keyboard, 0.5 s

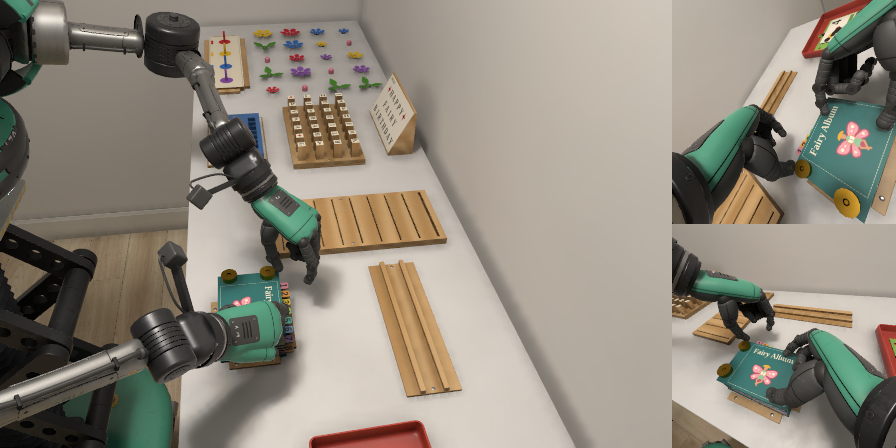R -109 659 608, -15 74 66, 97 0 23, 38, tips 17 11 125, 16 84 125, 6 44 72, -10 41 65, -22 39 58. L -56 654 704, 2 100 -2, -90 3 44, 25, tips 10 -19 124, 15 -75 125, 7 -44 74, -10 -41 65, -22 -39 59. Base. Camera 719, 1 62 78, 100 -2 0

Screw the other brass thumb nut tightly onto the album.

L> d5 r6 w10 i2 e1 l2 x5 thumb -1 7 1 index 0 4 0 B 0 0 -0.1
